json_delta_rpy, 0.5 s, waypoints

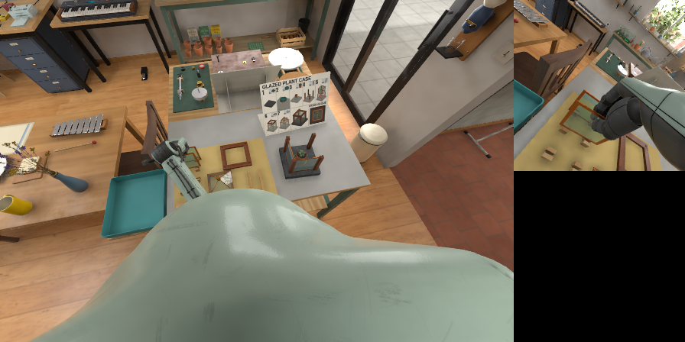R 652 235 153, 3 0 -100, 100 -2 3, 0, tips 19 47 148, 31 63 150, 8 64 149, -13 49 71. Camera 92 -15 934, 45 -11 -89, -23 -97 0

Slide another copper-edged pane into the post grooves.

{"arm": {"position": {"x": -0.3, "y": -7.6, "z": 7.1}, "rotation": {"roll": -0.1, "pitch": 0.1, "yaw": 0.0}, "thumb": {"thumb_x": 2.2, "thumb_y": 18.1, "thumb_z": -7.1}, "index": {"index_x": -2.4, "index_y": -10.3, "index_z": -4.0}, "middle": {"middle_x": -0.6, "middle_y": -7.6, "middle_z": -4.0}, "ring": {"ring_x": 0.0, "ring_y": 1.5, "ring_z": -3.7}}}
